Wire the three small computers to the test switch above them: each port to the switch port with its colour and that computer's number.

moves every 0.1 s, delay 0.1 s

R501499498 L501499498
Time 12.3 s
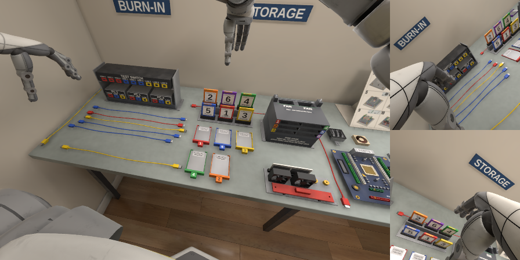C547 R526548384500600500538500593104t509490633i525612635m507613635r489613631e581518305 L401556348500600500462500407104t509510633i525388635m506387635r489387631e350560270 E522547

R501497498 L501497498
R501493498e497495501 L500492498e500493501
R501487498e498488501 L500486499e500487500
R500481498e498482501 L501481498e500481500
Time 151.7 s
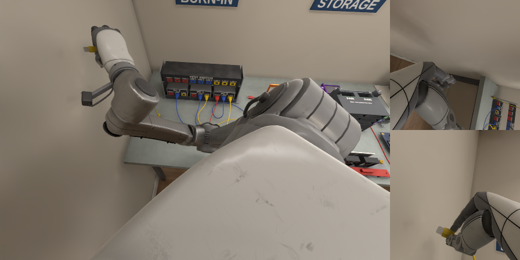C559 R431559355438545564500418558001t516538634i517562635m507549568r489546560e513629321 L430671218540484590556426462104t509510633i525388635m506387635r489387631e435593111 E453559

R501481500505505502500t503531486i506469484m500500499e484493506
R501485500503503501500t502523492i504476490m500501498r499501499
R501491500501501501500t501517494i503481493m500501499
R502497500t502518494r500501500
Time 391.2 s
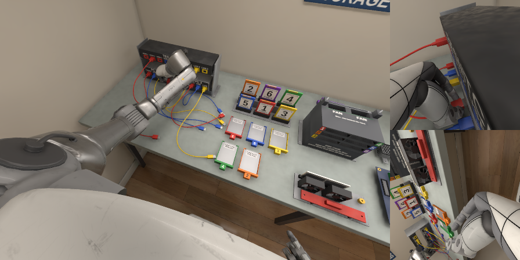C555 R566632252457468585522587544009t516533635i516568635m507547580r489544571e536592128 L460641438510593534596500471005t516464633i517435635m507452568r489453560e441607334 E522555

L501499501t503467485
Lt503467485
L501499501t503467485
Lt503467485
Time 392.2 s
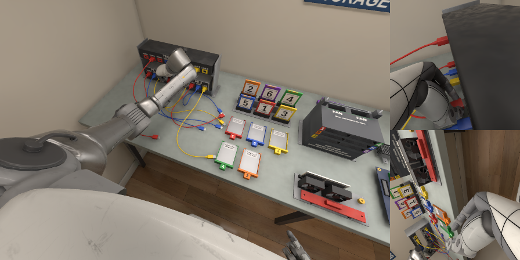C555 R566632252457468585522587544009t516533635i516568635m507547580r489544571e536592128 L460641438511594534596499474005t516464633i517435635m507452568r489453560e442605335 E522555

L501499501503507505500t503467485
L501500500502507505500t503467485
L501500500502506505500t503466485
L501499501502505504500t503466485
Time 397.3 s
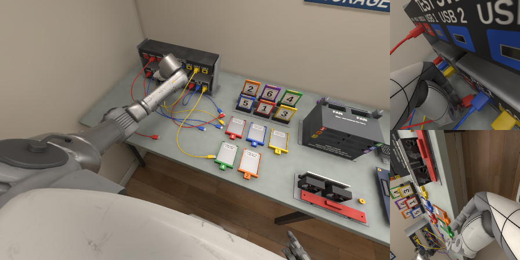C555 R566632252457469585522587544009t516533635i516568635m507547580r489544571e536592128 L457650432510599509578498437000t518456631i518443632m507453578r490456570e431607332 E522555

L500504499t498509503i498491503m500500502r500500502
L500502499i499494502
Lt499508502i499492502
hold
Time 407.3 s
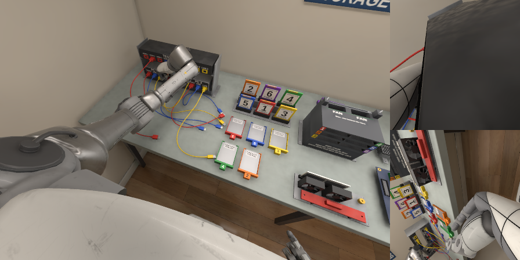C555 R566632252457468585522587544009t516533635i516568635m507547580r489544571e536592128 L460641439505598521594503465004t516463634i517434635m507452568r488453560e445601339 E522555

Lt505463482
Lt505463482
Lt505463482
Lt505463482
Lt505463482
Lt505463482
Lt505463482
Lt505463482
Lt505463482
Lt505463482
Lt505463482
Lt505463482
Lt505463482
Lt505463482
Lt505463482
Lt505463482
Lt505463482
Lt505463482
Lt505463482
Lt505463482
Lt505463482
Lt505463482
Lt505463482
Lt505463482
Lt505463482
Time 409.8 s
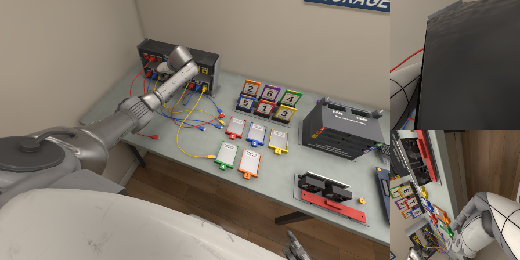C555 R566632252457468585522587544009t516533635i516568635m507547580r489544571e536592128 L460641439505598521594503465004t516463634i517434635m507452568r488453560e445601339 E522555

Lt505463482
Lt505463482
Lt505463482
Lt505463482
Lt505463482
Lt505463482
Lt505463482
Lt505463482
Lt505463482
Lt505463482
Lt505463482
Lt505463482
Lt505463482
Lt505463482
Lt505463482
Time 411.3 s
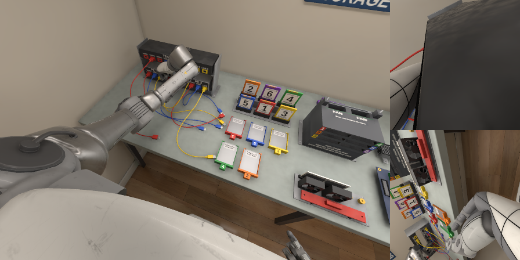C555 R566632252457468585522587544009t516533635i516568635m507547580r489544571e536592128 L460641439505598521594503465004t516463634i517434635m507452568r488453560e445601339 E522555

Lt505463482
Lt505463482
Lt505463482
Lt505463482
Lt505463482
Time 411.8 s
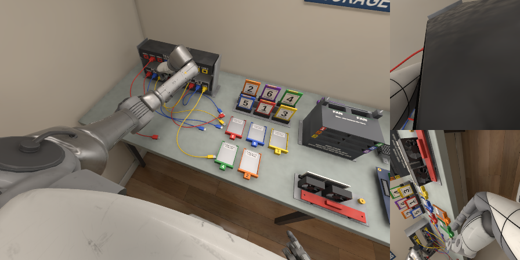C555 R566632252457468585522587544009t516533635i516568635m507547580r489544571e536592128 L460641439505598521594503465004t516463634i517434635m507452568r488453560e445601339 E522555

Lt505463482
Lt505464482
Lt505464482
Lt505463482
Lt505464482
Lt505464482i507538480
Lt505464482
Lt505464482
Lt505464482
Lt505464483
L499499496t505464483
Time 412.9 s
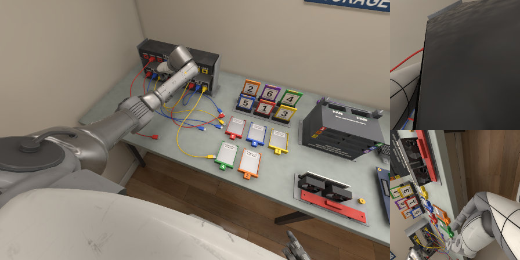C555 R566632252457468585522587544009t516533635i516568635m507547580r489544571e536592128 L460641439505598521594503465004t516463634i517434635m507452568r488453560e445601339 E522555

L497499491499501500500t505464482
L494501484498503501500t505464482
L491503478498505501500t505464482
L491508478497507501500t505464482e477514486
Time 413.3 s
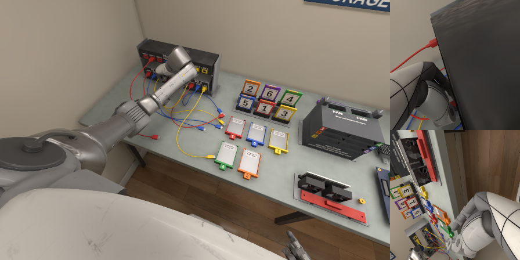C555 R566632252457468585522587544009t516533635i516568635m507547580r489544571e536592128 L459642434505598519592503462004t516463634i517434635m507452568r488453560e442604336 E522555

L492513482497508502500t505464482
L495515487497507502500t505464482
L497515492497505501500t505464482
L499512496498504500500t505464482
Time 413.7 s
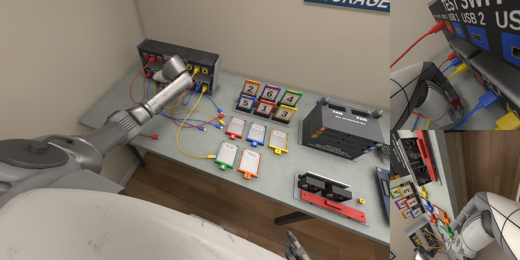C555 R566632252457469585522587544009t516533635i516568635m507547580r489544571e536592128 L456648427504599514588503452004t516463634i517434635m507452568r488453560e434610331 E522555

L500509498498503500500t505464482
L499505498t505464482
Lt505463482
L500499499t505463482
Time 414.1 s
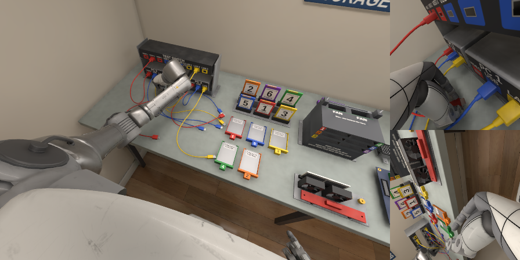C555 R566632252457469585522587544009t516533635i516568635m507547580r489544571e536592128 L455652426505599512586502449004t516463634i517434635m507452568r488453560e433611329 E522555

Lt505463482
Lt505463482
Lt504463482
L500498499t504463482
L500497499t504467485i506534484m500500501r500501501
Lt501484494i502518493m500501505r501502505
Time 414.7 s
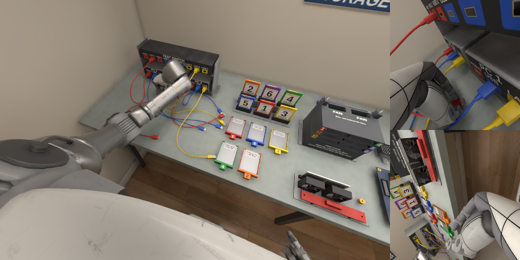C555 R566632252457468585522587544009t516533635i516568635m507547580r489544571e536592128 L456651426505599512586502449004t516463634i517434635m507452568r488453560e433611329 E522555

Lt499502500i500500499m500501510r501502507
Lt499507501i500495500r501503508
Lt499507500i500494500r500501506
Lt499507500m499500502r500501504
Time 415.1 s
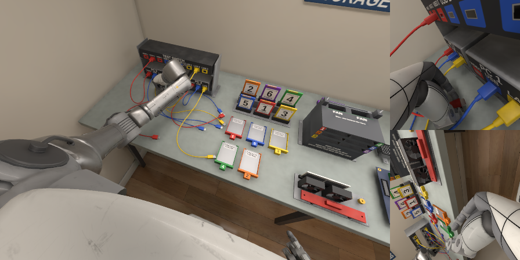C555 R566632252457468585522587544009t516533635i516568635m507547580r489544571e536592128 L456651426505599512586502449009t516467634i517430635m507453578r490457568e433611329 E522555

Lt500503500i500499500m499500502
Lt500500501r500500501
L500497499t500499500
L499494499t500499500m500500501
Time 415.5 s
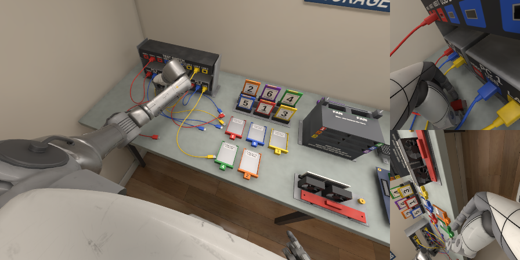C555 R566632252457468585522587544009t516533635i516568635m507547580r489544571e536592128 L456651426505599512586502449014t515471634i517428635m506453580r489457571e433611329 E522555

L498489499
L496483497499500501500t500501500i499499500
L495479493498501500500t500502500
L495476490497501500500t500501500
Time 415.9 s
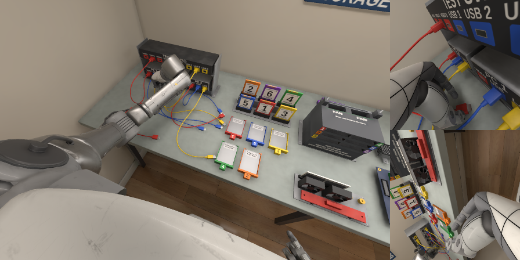C555 R566632252457468585522587544009t516533635i516568635m507547580r489544571e536592128 L454645425504599511586502449014t515471634i516427635m507453580r489457571e432610330 E522555

L495477490t500503500i500497500
L495481492498500500500
L496488494e494496502
Lt500501500
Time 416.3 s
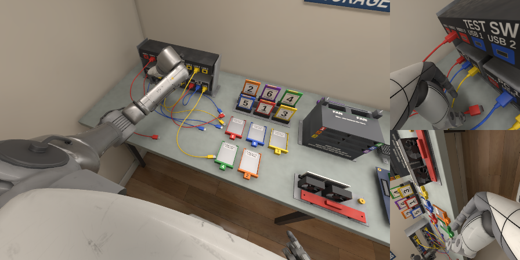C555 R566632252457468585522587544009t516533635i516568635m507547580r489544571e536592128 L452637422505600508585500448019t515474634i517425635m507453580r489457571e429609330 E522555

hold
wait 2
Lt500502500i500497501m500500501
Lt498510502i501488502m499499514
Lt496522502i503476502m499487536
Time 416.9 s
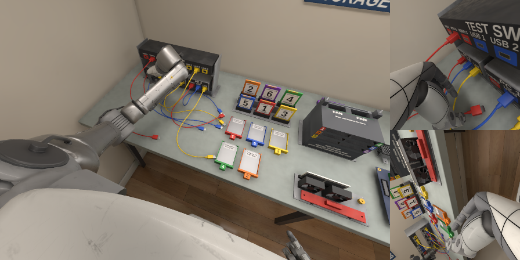C555 R566632252457468585522587544009t516533635i516568635m507547580r489544571e536592128 L452636421504600508585500448020t514475634i517424636m507453581r489457571e428609330 E522555

Lt495530499i507471499m498454549
Lt496525497i506478498m501439538
Li506487497m501455516
Li503495499m502475502
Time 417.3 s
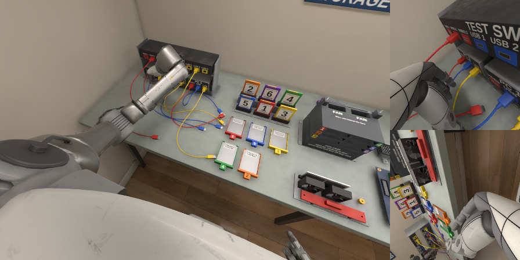C555 R566632252457469585522587544009t516533635i516568635m507547580r489544571e536592128 L452637421504600508585500448086t510504635i523392636m505413633r489457571e428609330 E522555

hold
Lt500498500m501500500
L500499499500502500500t501495500i500503500m500504500
L500499500499503500500t500494501i500503501m500502500
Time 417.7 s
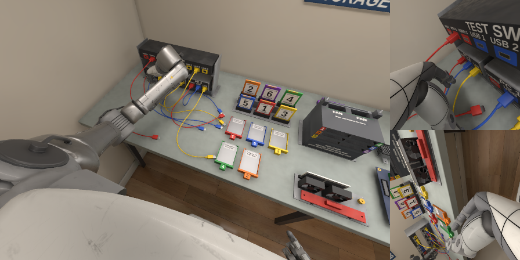C555 R566632252457468585522587544009t516533635i516568635m507547580r489544571e536592128 L452636421504600508585500448104t509509633i526388635m507389635r489457571e428609330 E522555

L500499500499504501500t500483502i500509502m500507500r500500498
L500498500500504501500t500497500i500503500m500503500r499500500
L500498500500504500500t500498499i500503499m500505500r500500501
L500499500499505500500i500501499m500503500r500500501
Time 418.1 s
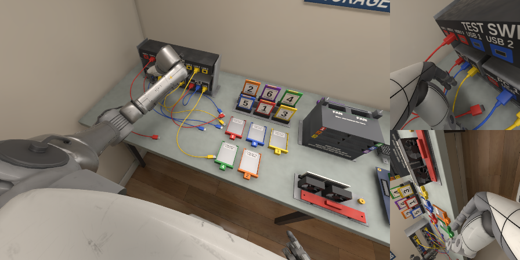C555 R566632252457469585522587544009t516533635i516568635m507547580r489544571e536592128 L452636422504600506582500443084t511497635i525396637m507396635r489457570e427608330 E522555

L500499500499505501500t500497500i500503500m500505500
L501499500499504501500i500505500m500504500
L501499500499504500500t501495500m500505500
L500499500500504500500i500504500m500504500
